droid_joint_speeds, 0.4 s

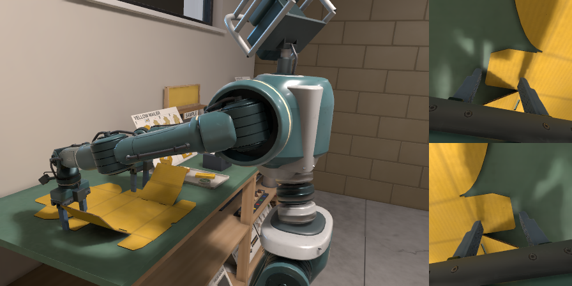R joints 64 15 -67 45 65 -81 27, 603 -166 25, 1 6 -100, -2 -100 -6, 63. L joints 72 15 -87 39 85 -74 24, 605 164 23, -2 -8 -100, 0 -100 8, 62. Torso joints 449. Base. Camera -160 870 526, 38 -89 -24, -91 -40 5

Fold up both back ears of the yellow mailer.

[-0.01, -0.03, 0.00, -0.08, -0.01, 0.04, -0.04, 0.43, -0.03, -0.04, 0.01, -0.08, -0.01, 0.03, -0.04, 0.43, -0.001, 0.000, 0.000, 0.000]
